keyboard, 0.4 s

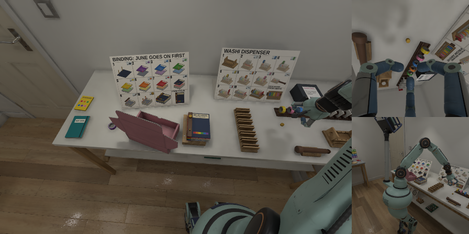R 599 569 397, 27 90 34, 19 -39 90, 31, tips 0 -24 133, 21 12 133, -20 11 133. Base. Head 0 56. Camera 726, 0 83 56, 100 0 0

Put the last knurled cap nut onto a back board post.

> a2 f79 w15 k6 q18 l6
